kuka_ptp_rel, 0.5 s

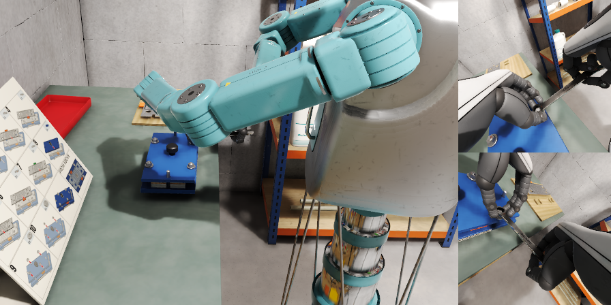R joints 68 19 -104 114 40 -114 150, 358 -114 65, 0 0 -100, 63 -78 0, 0, tips 17 40 106, 19 50 107, 6 45 63. L joints 64 6 -76 57 98 -55 -32, 464 -77 75, -33 -15 -93, -31 95 -4, 16, tips 15 -31 125, 24 -61 125, 6 -62 125. Torso joints 375. Base. Camera 52 929 635, 26 -84 -49, -95 -32 5

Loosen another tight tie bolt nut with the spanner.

R: PTP_REL {A1 -0.94, A2 -1.19, A3 -1.21, A4 -2.45, A5 -0.26, A6 1.26, A7 1.58}
R: GRIP(0.1)
R: SET_thumb({thumb_x -0.2, thumb_y -3.3, thumb_z 1.9})
R: SET_index({index_x 0.1, index_y 3.4, index_z 1.8})
L: PTP_REL {A1 0.86, A2 1.81, A3 -2.94, A4 6.12, A5 -5.96, A6 3.51, A7 4.21}
L: GRIP(12.9)
